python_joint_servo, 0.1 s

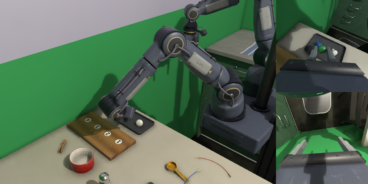R joints -53 33 -11 91 -9 71 47, 373 58 204, 0 0 -100, 0 100 0, 110. L joints 50 35 -22 81 40 85 34, 346 504 63, 35 -66 -67, -88 -47 0, 31. Torso joints 541. Camera -351 1087 727, 63 -58 -52, -68 -73 -1
right.servo_j([-0.930, 0.577, -0.196, 1.580, -0.155, 1.240, 0.820])
right.gripper.move(0.110)
left.servo_j([0.869, 0.603, -0.376, 1.420, 0.696, 1.479, 0.589])
left.gripper.move(0.031)
torso.move(0.541)

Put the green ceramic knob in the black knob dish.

left.servo_j([0.877, 0.629, -0.372, 1.418, 0.703, 1.462, 0.574])
left.gripper.move(0.026)
